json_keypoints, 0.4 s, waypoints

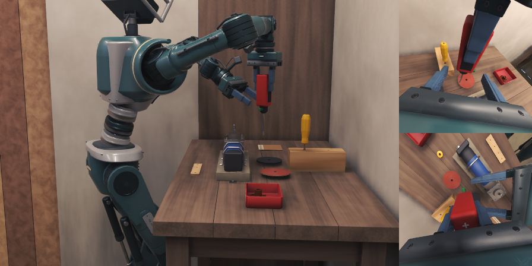R 404 -276 293, 0 1 -100, -51 86 0, 42. L 383 -244 246, 45 -74 -50, -86 -51 0, 78. Base. Camera -504 -1701 448, 42 89 -18, 91 -42 0
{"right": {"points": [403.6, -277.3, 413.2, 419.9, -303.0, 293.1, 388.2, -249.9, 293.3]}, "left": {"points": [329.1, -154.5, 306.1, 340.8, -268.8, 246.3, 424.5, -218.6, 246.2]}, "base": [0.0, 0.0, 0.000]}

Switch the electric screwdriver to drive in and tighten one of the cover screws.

{"right": {"points": [403.5, -277.1, 414.2, 417.3, -298.5, 294.1, 390.7, -254.0, 294.3]}, "left": {"points": [353.6, -185.0, 283.6, 365.4, -299.2, 223.7, 449.0, -248.9, 223.7]}, "base": [-0.1, -0.1, 0.000]}
